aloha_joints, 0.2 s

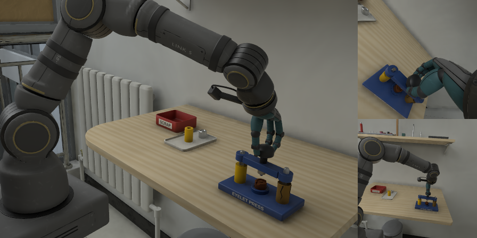R joints 21 25 -44 94 58 56 -81, 395 -351 972, 0 0 -100, 99 -14 0, 32, tips 13 15 104, 18 60 105, 3 61 106. Torso joints 495. Base. Camera -236 -632 1255, 73 60 -32, 64 -77 2
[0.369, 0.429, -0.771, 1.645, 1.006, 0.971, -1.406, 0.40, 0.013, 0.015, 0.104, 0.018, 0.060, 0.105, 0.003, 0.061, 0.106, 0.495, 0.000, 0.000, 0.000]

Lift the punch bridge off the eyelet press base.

[0.353, 0.396, -0.798, 1.559, 0.932, 1.046, -1.303, 0.21, 0.014, 0.034, 0.100, 0.017, 0.048, 0.102, 0.004, 0.054, 0.103, 0.495, 0.000, 0.000, 0.000]
